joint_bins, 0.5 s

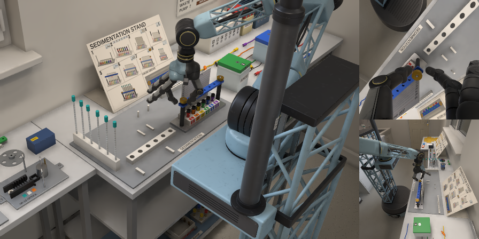R joints 85 62 80 134 -75 65 3, 476 -183 940, -1 0 -100, 77 64 0, 32, tips 0 -29 175, 30 122 160, 0 26 178, -30 125 157. Torso joints 543. Camera -419 969 1952, 49 -63 -60, -76 -65 6

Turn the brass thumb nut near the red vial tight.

133 131 127 121 128 131 115 37 128 125 129 128 128 128 128 128 128 128 128 128 128
